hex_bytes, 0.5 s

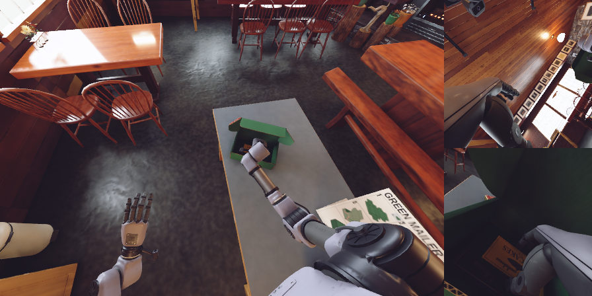R 191 787 426, 1 100 3, 30 -3 95, 51, tips 15 13 124, 23 79 125, 5 79 125, -14 79 122, -33 72 109. L -289 608 95, -7 28 96, -31 91 -29, 96, tips 15 12 123, 26 -104 125, 5 -106 125, -16 -106 122, -39 -101 104. Base. Head -32 61. Camera 1621, 0 87 49, 100 0 0

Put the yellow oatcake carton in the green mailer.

8008008008008008005EC7E360686881694C8338008E38287F888D8037EF85D800800800800800800800000800800800800800800800800800800800800800800800800800800800800
